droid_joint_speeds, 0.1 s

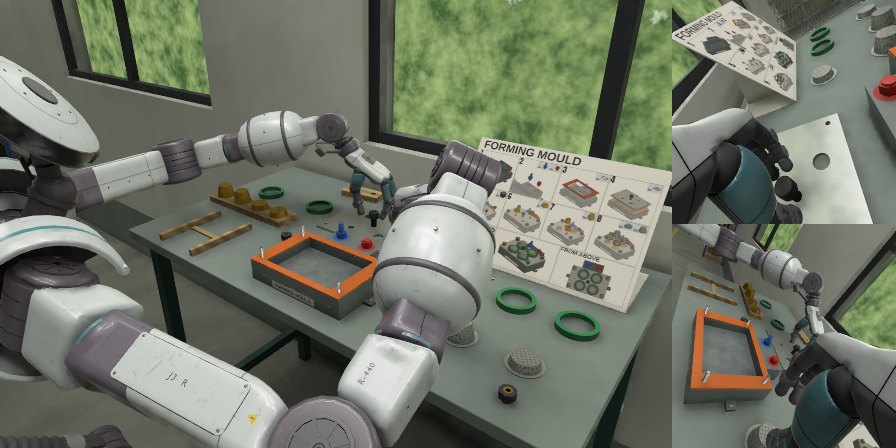R joints 103 73 -44 102 116 -76 -36, 681 -373 1035, 8 16 -98, 43 89 18, 41, tips 21 27 153, 34 89 154, 9 89 154. L joints 120 25 -72 72 89 -67 -15, 918 -12 916, 0 0 -100, -51 86 0, 42, tips 21 -27 153, 34 -89 154, 9 -89 155. Torso joints 281. Base. Camera 37 -964 1511, 56 70 -44, 78 -63 -3

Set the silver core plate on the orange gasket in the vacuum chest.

[0.00, 0.01, 0.00, 0.01, 0.00, 0.00, 0.00, 0.65, 0.000, 0.000, 0.000, 0.000, 0.000, 0.000, 0.000, 0.000, 0.000, -0.05, 0.02, 0.00, 0.04, -0.03, 0.04, 0.00, 0.65, 0.000, 0.000, 0.000, 0.000, 0.000, 0.000, 0.000, 0.000, 0.000, 0.000, 0.000, 0.000, 0.00]
